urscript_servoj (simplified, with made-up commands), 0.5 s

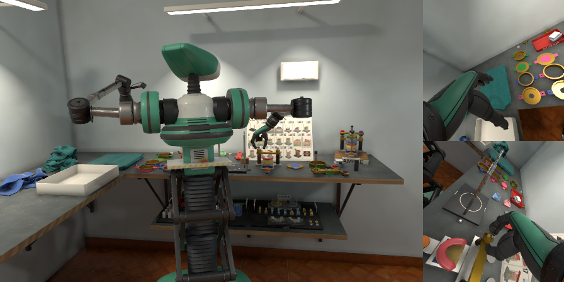R joints 98 103 -103 108 121 -63 -70, 358 -411 120, 0 0 -100, 44 90 -1, 33, tips 15 23 124, 24 71 125, 6 71 125, -10 41 63, -21 40 57. L joints 80 95 -45 130 87 -82 37, 398 332 336, 0 1 -100, -100 -1 0, 96, tips 15 12 123, 21 -106 124, 4 -106 125, -13 -107 122, -28 -104 102. Torso joints 265. Base. Camera -1461 141 523, 97 -14 -19, -15 -99 -3
right: servoj([1.7150, 1.7971, -1.8033, 1.8870, 2.1079, -1.1016, -1.2163])
right: rq_move(168)
right: set_thumb([0.015, 0.023, 0.124])
right: set_index([0.024, 0.071, 0.125])
right: set_middle([0.006, 0.071, 0.125])
right: set_ring([-0.010, 0.041, 0.063])
right: set_little([-0.021, 0.040, 0.057])
left: servoj([1.3932, 1.6553, -0.7892, 2.2640, 1.5217, -1.4306, 0.6424])
left: rq_move(0)
left: set_thumb([0.015, 0.012, 0.123])
left: set_index([0.021, -0.106, 0.124])
left: set_middle([0.004, -0.106, 0.125])
left: set_ring([-0.013, -0.107, 0.122])
left: set_little([-0.028, -0.104, 0.102])
set_torso([0.265])
set_base([0.000, 0.000, 0.0000])

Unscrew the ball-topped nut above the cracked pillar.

right: servoj([1.5531, 2.0079, -1.7261, 2.2602, 1.3777, -0.6927, 0.1048])
right: set_index([0.023, 0.071, 0.125])
right: set_ring([-0.010, 0.040, 0.066])
right: set_little([-0.021, 0.040, 0.059])
left: servoj([1.4590, 1.6487, -0.8530, 2.2635, 1.5160, -1.4376, 0.6424])
set_base([0.000, 0.000, -0.0001])
